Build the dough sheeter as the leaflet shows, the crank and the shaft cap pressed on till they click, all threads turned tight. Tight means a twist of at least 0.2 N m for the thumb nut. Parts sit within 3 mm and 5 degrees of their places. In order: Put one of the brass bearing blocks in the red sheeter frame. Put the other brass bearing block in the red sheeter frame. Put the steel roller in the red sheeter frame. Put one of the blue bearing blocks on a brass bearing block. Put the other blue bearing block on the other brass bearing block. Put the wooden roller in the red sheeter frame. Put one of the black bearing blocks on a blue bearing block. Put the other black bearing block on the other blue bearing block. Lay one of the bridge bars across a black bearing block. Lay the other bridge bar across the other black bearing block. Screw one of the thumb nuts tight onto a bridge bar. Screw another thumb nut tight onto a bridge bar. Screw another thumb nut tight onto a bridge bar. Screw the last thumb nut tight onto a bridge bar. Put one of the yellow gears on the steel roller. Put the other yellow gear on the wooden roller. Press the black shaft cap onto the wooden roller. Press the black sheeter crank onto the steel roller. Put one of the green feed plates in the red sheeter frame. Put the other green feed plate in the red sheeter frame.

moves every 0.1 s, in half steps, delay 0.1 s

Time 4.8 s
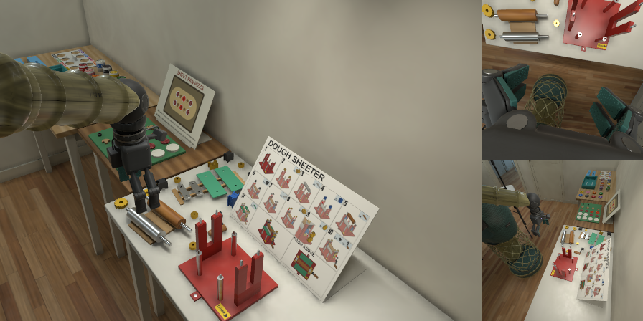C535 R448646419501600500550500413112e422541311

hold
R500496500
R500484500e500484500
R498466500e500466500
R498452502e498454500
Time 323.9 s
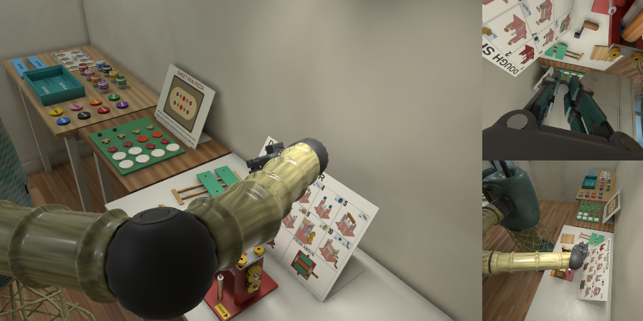C535 R517656455459560569413498450017e481586320

R523532399529496520500
R523536401529496518500
R525540403529496516500
R525544405529498518500
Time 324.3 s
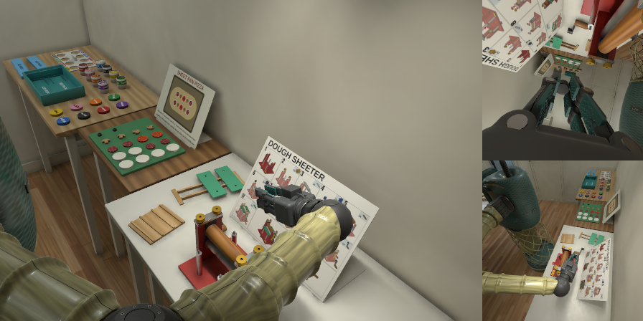C535 R523663433450538578415498447017e477604302

R527548409529498518500e488570469
R529552411529496516500e491566480
R527554411527496515500e497560490
R527556411523498513500
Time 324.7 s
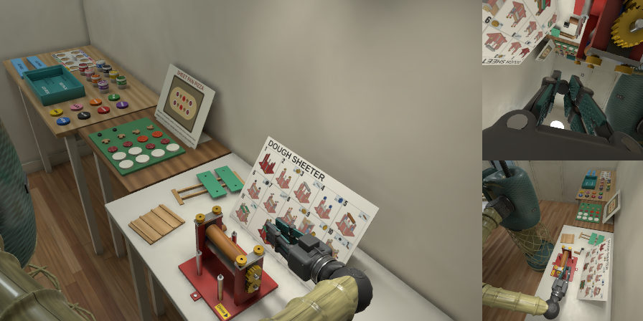C535 R529675411445511583417500445017e474621294

R523558413518498509500
R518562419510498507500
R512566425504500504500
R501566438
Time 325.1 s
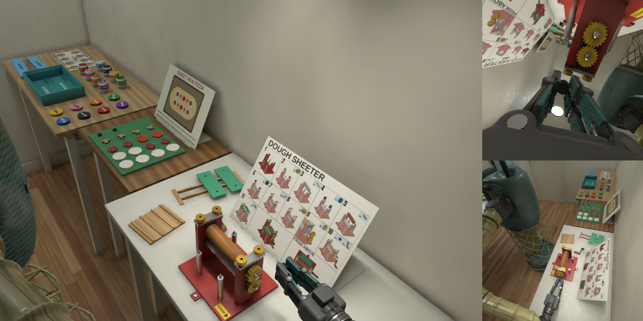C535 R534688392445500583417500445017e473629294

R484558465
R466548498
R454530530e494514492
R449516549
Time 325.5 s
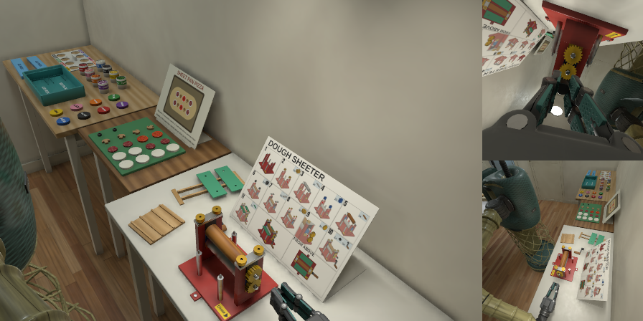C535 R529698389445500583417500445017e472632293

R460504546
R474498531
R487498513
R496500504
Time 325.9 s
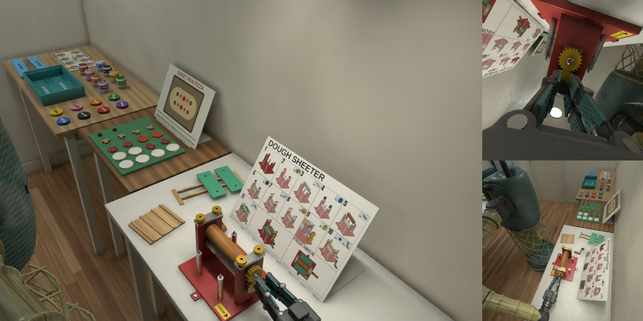C535 R522699397444501583417500444017e471632292

hold
hold
hold
hold
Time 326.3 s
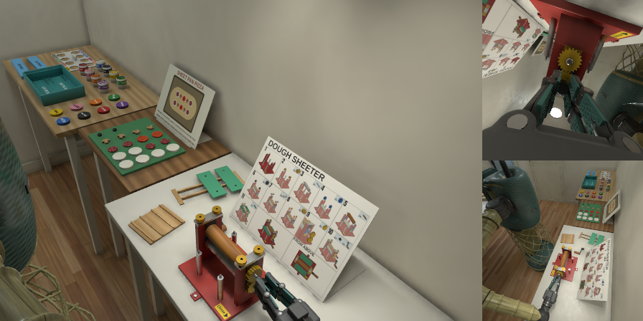C535 R522699397445501583417500445017e471632292

hold
R498498502
R498498504
hold
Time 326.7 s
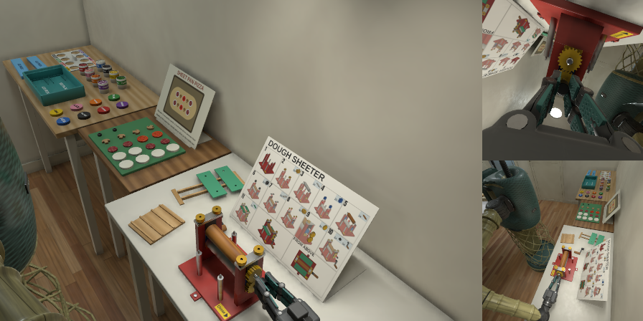C535 R522699397445501583417500445017e471632292

hold
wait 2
R496500504500496500500
R494500508502494498500
R493500512502494498500
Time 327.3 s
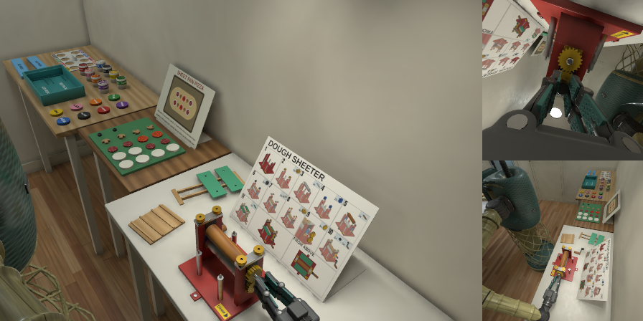C535 R521699397443500582418500443017e472632293

R493498512
R491498510
R491498510
R491500512
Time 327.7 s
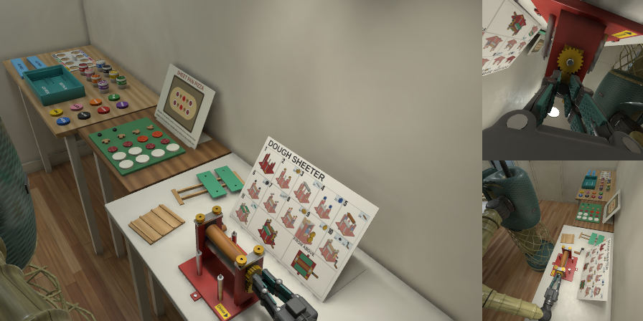C535 R520699399442500581419501442017e473632294

R493500512
R493498510
R494498508
hold
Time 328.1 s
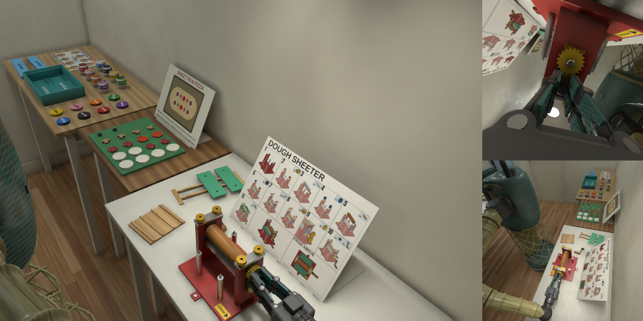C535 R519699401442500581419501442017e473632294

hold
R496500506498500500514
R496500504
R498500502
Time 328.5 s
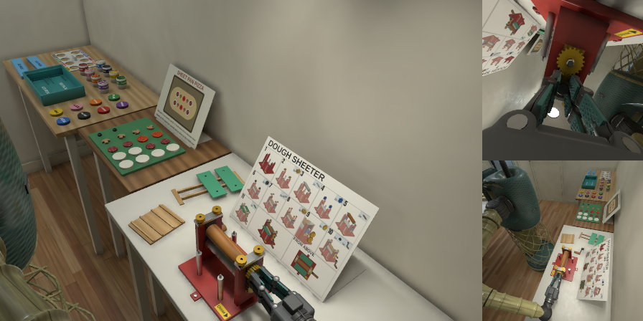C535 R519699401441501581419501441020e473632294

R500498498
R509498488
R517496477
R532488460
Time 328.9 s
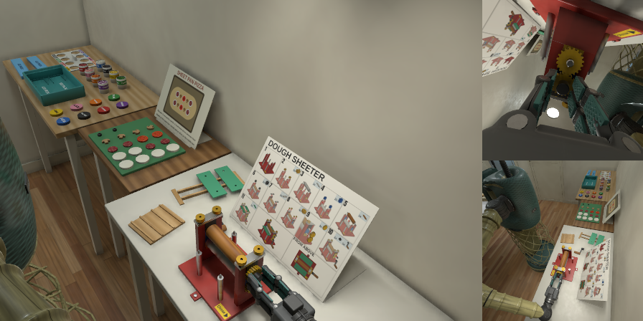C535 R520699400441501581419501441031e473632294

R543476448
R534454464e493490490
R518434493500500496505e485482481
R497418526497500482500
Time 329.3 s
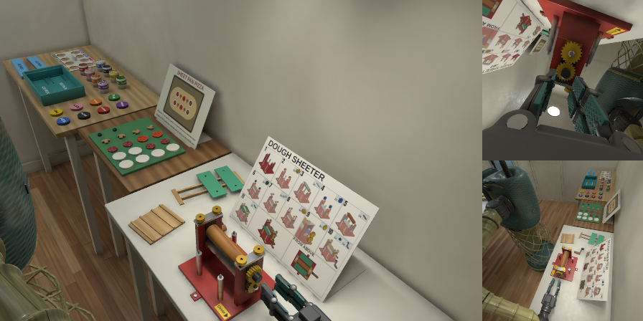C535 R527694391442501581419501442031e472631292

R481412549494498466512
R471412563491494451500
R466420566487490441508
R464424572485486435500
